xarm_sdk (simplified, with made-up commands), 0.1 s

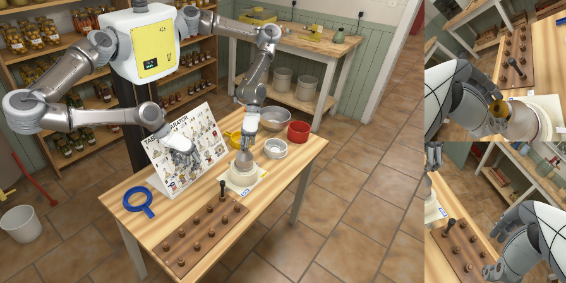R 546 -233 282, 1 0 -100, 90 43 1, 48, tips 13 19 134, 25 83 135, 7 83 135, -11 43 71. L 575 89 192, 0 0 -100, -52 86 0, 29, tips 15 -27 134, 26 -72 136, 7 -72 136, -11 -43 71. Base. Camera 1124 -687 971, -54 56 -63, 72 69 -1
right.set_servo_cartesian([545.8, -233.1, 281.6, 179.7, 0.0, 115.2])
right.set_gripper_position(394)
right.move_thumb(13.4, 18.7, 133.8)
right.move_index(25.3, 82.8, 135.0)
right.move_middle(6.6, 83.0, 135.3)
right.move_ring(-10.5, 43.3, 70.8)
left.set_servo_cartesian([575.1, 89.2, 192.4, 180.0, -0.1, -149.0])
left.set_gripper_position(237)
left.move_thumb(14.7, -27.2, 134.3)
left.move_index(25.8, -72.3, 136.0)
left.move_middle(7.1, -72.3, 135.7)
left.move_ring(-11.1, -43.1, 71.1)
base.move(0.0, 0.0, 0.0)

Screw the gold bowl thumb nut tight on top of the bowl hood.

right.set_servo_cartesian([546.3, -233.4, 281.2, 179.7, 0.0, 115.2])
right.set_gripper_position(395)
right.move_thumb(13.3, 17.9, 133.9)
right.move_middle(6.6, 83.7, 135.3)
right.move_ring(-10.4, 43.9, 70.3)
left.set_servo_cartesian([575.5, 89.6, 191.4, 179.9, -0.2, -157.5])
left.set_gripper_position(98)
left.move_thumb(15.7, -40.2, 131.3)
left.move_index(24.8, -66.2, 134.0)
left.move_middle(6.1, -67.3, 133.7)
left.move_ring(-11.1, -43.1, 68.1)
